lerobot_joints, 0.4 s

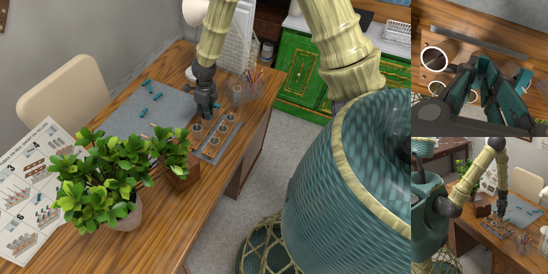R joints 145 14 -8 129 -28 -15 24, 546 -342 136, 0 0 -100, -20 -98 0, 15. Torso joints 646. Base. Camera 296 335 942, 21 -56 -80, -95 -32 -3
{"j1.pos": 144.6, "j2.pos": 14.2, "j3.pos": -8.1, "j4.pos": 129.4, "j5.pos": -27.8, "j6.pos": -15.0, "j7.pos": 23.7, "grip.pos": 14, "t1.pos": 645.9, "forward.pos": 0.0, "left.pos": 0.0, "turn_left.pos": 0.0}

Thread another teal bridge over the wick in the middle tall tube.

{"j1.pos": 144.4, "j2.pos": 13.7, "j3.pos": -8.3, "j4.pos": 129.5, "j5.pos": -27.9, "j6.pos": -14.3, "j7.pos": 23.9, "grip.pos": 23, "t1.pos": 645.7, "forward.pos": 0.1, "left.pos": 0.0, "turn_left.pos": 0.0}
